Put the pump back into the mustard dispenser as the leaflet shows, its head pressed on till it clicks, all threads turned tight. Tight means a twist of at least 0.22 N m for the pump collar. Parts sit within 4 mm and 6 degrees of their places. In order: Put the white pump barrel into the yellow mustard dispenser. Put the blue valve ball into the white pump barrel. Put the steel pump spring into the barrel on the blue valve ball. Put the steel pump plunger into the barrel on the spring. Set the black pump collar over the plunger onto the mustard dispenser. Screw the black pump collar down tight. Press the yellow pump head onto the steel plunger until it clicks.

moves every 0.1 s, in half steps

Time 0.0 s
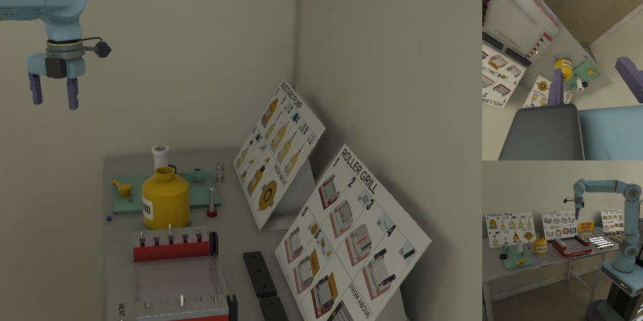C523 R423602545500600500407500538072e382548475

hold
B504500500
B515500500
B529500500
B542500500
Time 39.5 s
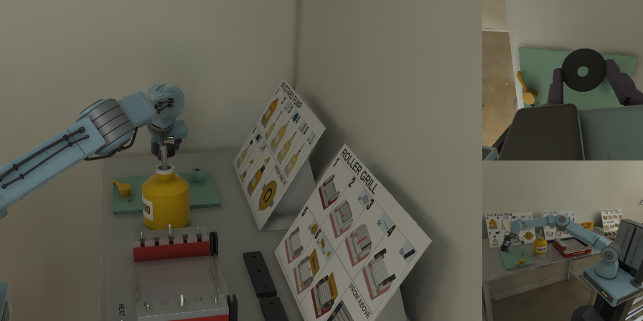C523 R445672666479587545590499543056e434618566

R502406470
R504410460
R507420449e513442447
R509428436e518442436
R509440425e518440425
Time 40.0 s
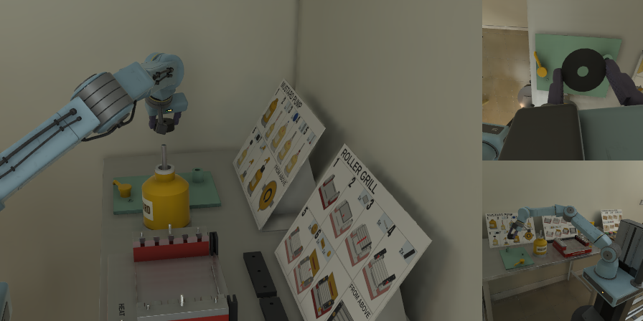C523 R447649652479587545590499543056e436601553

R509450416e517440418
R511460411e515446412
R512466409e511452411
R511470406e509456412
R511474406e504458412
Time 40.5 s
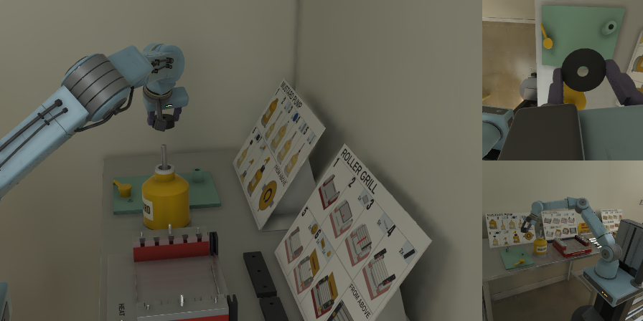C523 R450639627479587546590499543056e439586528

R511476406e500464412
R511480406e497470413
R511490406
R511498411
R509506430
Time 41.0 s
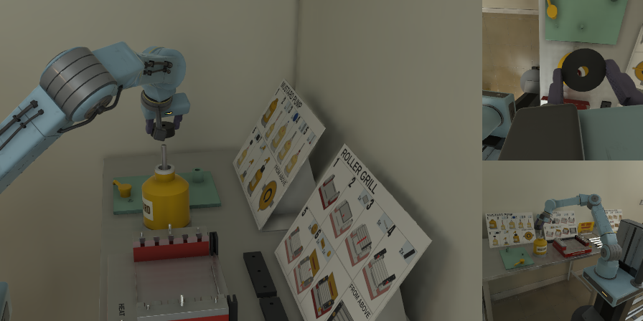C523 R452636602479587545590499543056e438577505

R508512453
R503510477
R501504492
hold
hold
R500518500
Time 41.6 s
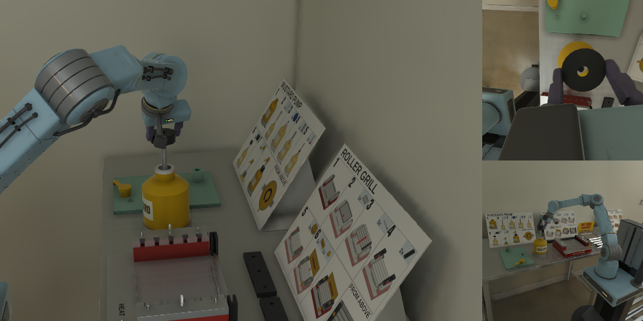C523 R453637598479587545590499543056e438577499

R501534498
R501532498
R500520500
R500516500
R500518500
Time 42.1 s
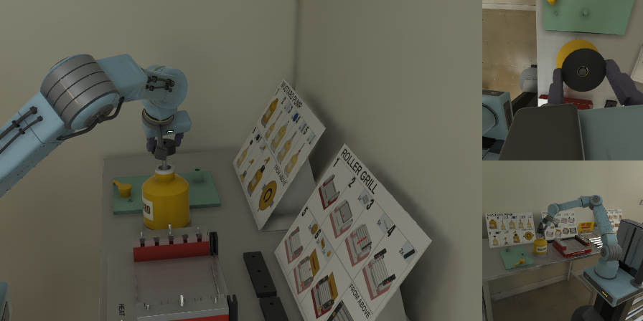C523 R453644597479587545590500544056e440579499

R500524500
R500528500
R501530498
R501530498
R500526500
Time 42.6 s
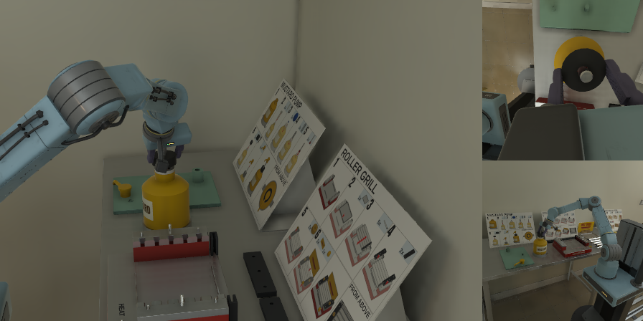C523 R453652597479587545590500544056e442582500

R500520500
R500516500e510512498
R500514500
R500510500
R499506502
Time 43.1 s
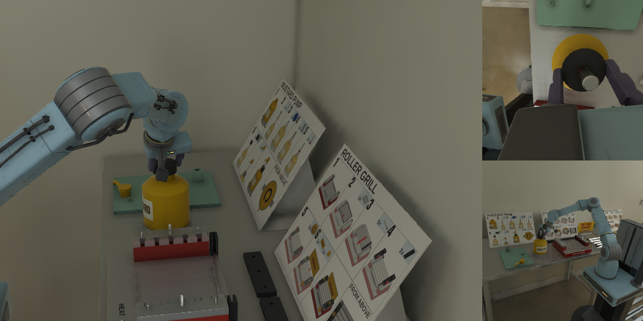C523 R453656597479587545590499543056e444584500

R499504502
hold
hold
R499504502500500500516
hold
hold
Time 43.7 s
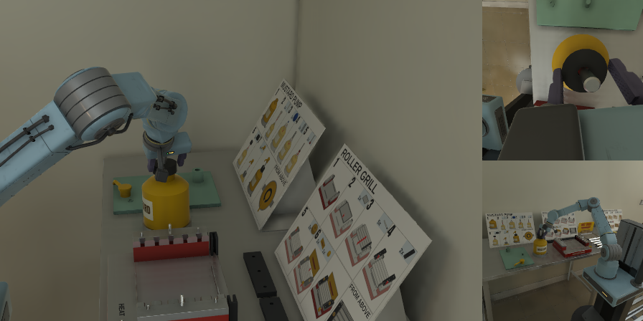C523 R453657597479587545590499543068e444584500

hold
R499500497500498500500
R496500494498494499500
R493500490495486498500
R495498491492478494500
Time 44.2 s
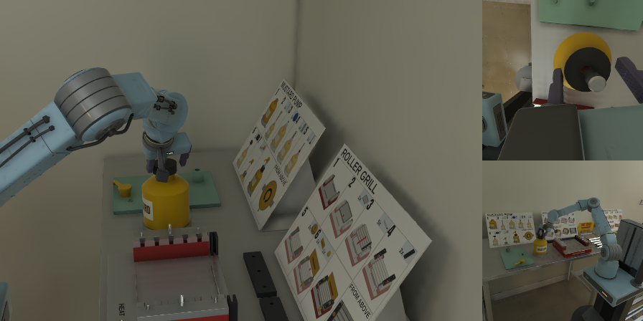C523 R452657596477588543588499548072e444584500

R501498492490470493500
R505500489486464492500
R509500489486456487500
R511498490485450485500
R514498489486448483500
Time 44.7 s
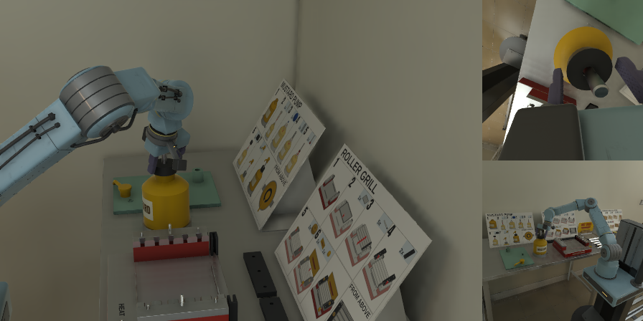C523 R454656593475594522564499577072e444585507

R514498489487446481500
R515500491489444480500
R516500494492446479500
R517498497495450478500e493494516
R514498498496454479500
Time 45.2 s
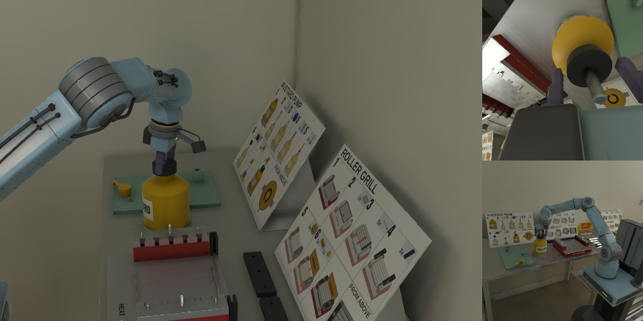C523 R458656591488599503518499598072e442584514

R512500499497460483500
R510500498499468487500
R508498501500474489500
R505498502501484492500
R502500505500492496500
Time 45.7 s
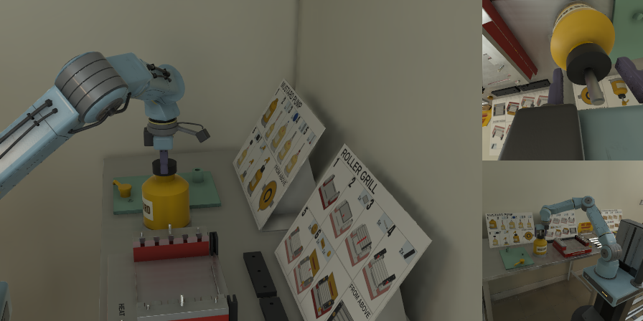C523 R460656591500600500489500599072e440582516

hold
hold
hold
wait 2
R498500504
R499500508500500500482
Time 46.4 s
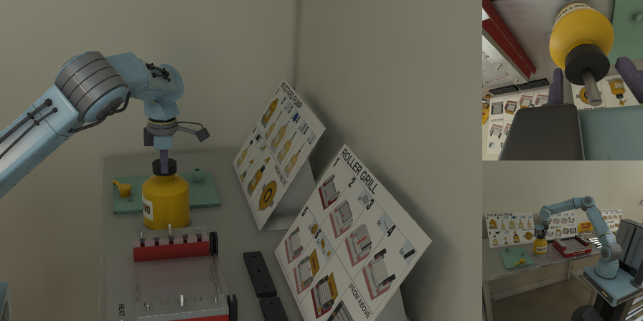C523 R460656592500600500488500599072e440582516

hold
hold
hold
R500500500500502500500
R497500501500514500500
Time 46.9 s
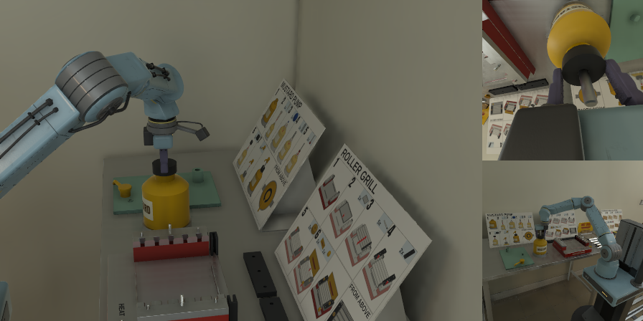C523 R460656593500600500489500599056e440582517

R493500501500528500496
R488502501500546500500e494494499
R485502504500564500500e487488505
R482502507500580500500e462466522
R480502511500592500500e449458532
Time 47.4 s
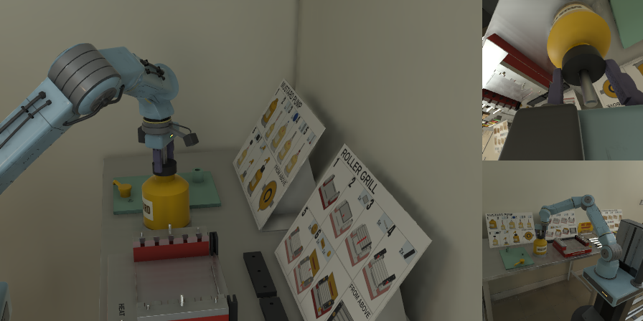C523 R457656593500600500538500592056e435578520

R481502513501596498500e460472530
R484502517500596500500e473484525
R487500520500598500500e479490528
R489502524500600500500e478494530
R496502524500602500500e480496530
